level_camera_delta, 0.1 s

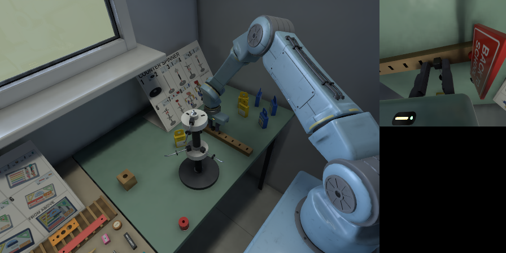R 44 696 731, -3 100 -3, -73 0 68, 26. Base. Camera 738, -6 69 72, 100 8 0

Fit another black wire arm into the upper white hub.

R501505498
